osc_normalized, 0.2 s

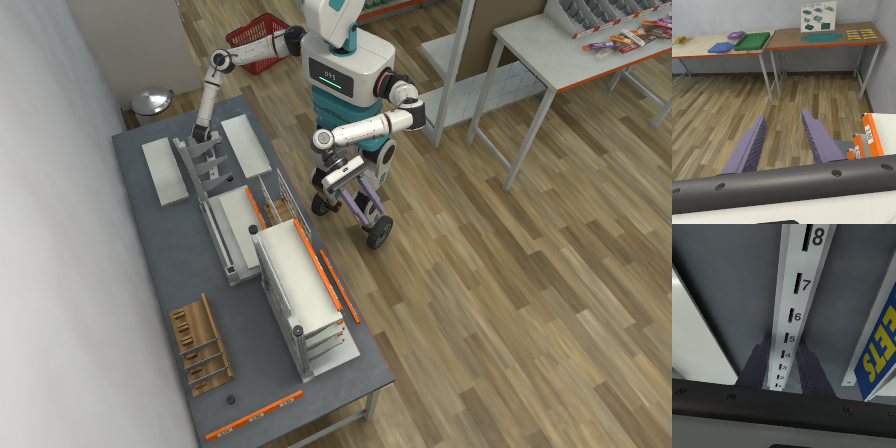R 408 -523 16, -29 -37 -88, 78 -62 0, 37. L 588 483 554, 21 86 -47, 97 -24 0, 54. Base. Camera 1268 866 1709, -43 -33 -84, -59 80 -1

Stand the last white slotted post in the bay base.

[0.000, 0.000, 0.069, 0.000, 0.000, 0.000, 1.00, 0.000, 0.000, 0.000, 0.000, 0.000, 0.000, 0.16, 0.000, 0.000, 0.000]
